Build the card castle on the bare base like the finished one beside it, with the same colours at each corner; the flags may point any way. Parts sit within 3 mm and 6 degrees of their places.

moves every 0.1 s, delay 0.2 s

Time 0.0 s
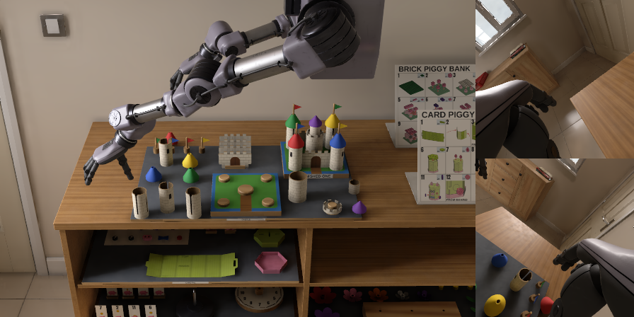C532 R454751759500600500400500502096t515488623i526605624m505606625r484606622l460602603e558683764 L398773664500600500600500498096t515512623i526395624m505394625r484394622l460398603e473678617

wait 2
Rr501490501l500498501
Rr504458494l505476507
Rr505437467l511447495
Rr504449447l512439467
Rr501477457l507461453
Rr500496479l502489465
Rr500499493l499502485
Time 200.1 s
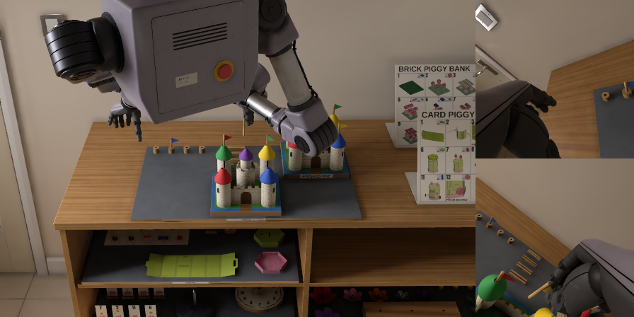C532 R500755715500600500500500600000t515540624i521553625m505551625r488543556l472540551e540715618 L405773734500600500550500413096t515512623i526395624m505394625r484394622l460398603e404678645

hold
R504496492
R509493483501500499500
R516497472502500499500
R520503463502500499500
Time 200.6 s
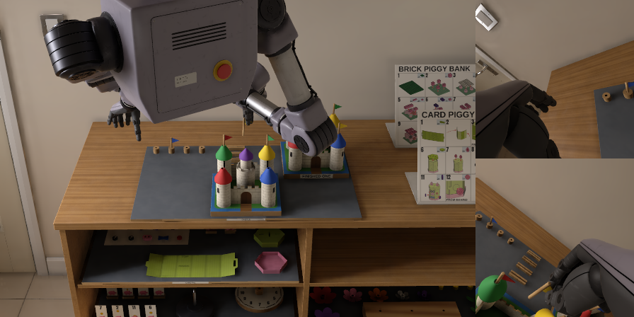C532 R501755713500600500501500600000t515540624i521553625m505551625r488543556l472540551e541714617 L405773734500600500550500413096t515512623i526395624m505394625r484394622l460398603e403678645

R524507456502500499500
R524510456502500499500
R523512457502501499500
R520514462502501499500
R515515472
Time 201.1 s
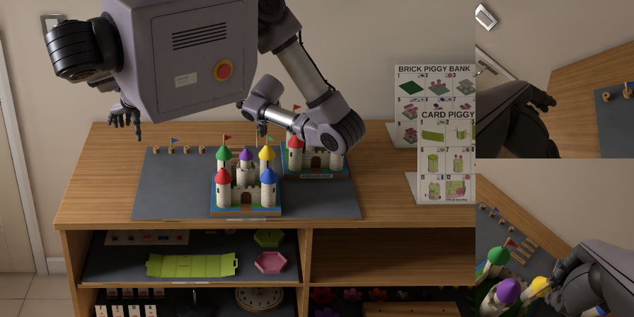C532 R512756694502600504501496600000t515540624i521553625m505551625r488543556l472540551e555701598 L405773734500600500550500413096t515512623i526395624m505394625r484394622l460398603e403678645

R510515482
R504509492t500512495l500501500
hold
hold
hold
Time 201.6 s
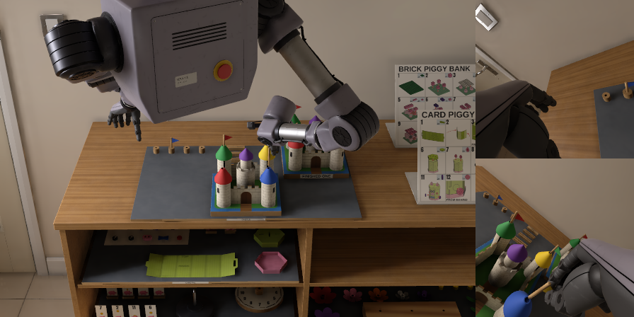C532 R518763680503600506501494600000t515540624i521553625m505551625r488543556l472540551e558692586 L405773734500600500550500413096t515512623i526395624m505394625r484394622l460398603e403678645

hold
hold
R500502500501500499500
R500504499502500498500
R499505499502500498500
R499505500
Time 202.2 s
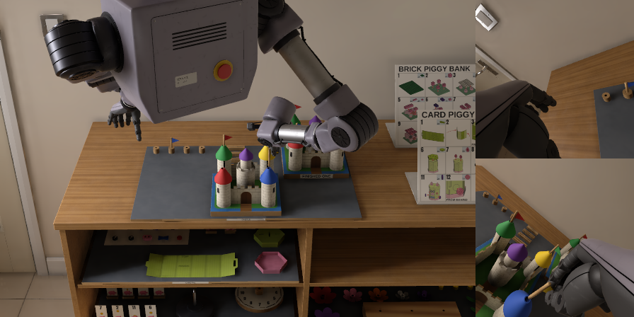C532 R519764680504600507501493600000t515540623i521553625m505551625r488543556l472541551e557693586 L405773734500600500550500413096t515512623i526395624m505394625r484394622l460398603e403678645

R500506500
R501506500
R500505500
R500505500
R500506500
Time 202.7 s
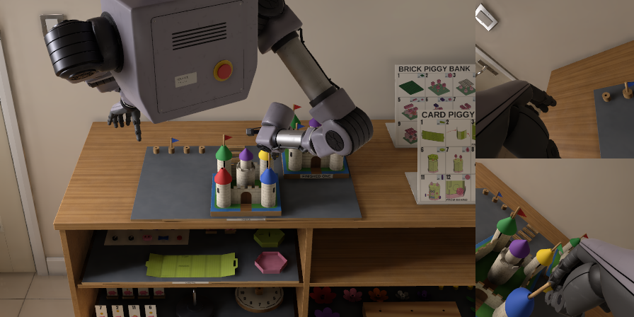C532 R519767680506600508501492600000t515540623i521553625m505551625r488543556l472541551e554694585 L405773734500600500550500413096t515512623i526395624m505394625r484394622l460398603e403678645

R500506500
R500505500
R500506500
R500505500
hold
